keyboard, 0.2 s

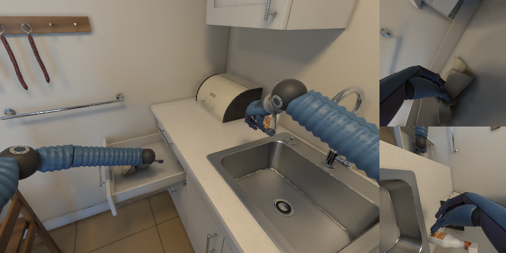R 275 370 610, 39 85 36, -67 0 74, 18, tips 15 25 144, 23 58 142, 6 58 142, -11 58 138. L -325 789 844, -39 92 10, 39 26 -88, 2, tips 15 -35 143, 23 -52 142, 7 -51 143, -11 -46 138. Camera 1457, 0 51 86, 100 0 0

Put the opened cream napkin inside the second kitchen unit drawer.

R> x1 L> d1 f3 s3 i2 l2 x2
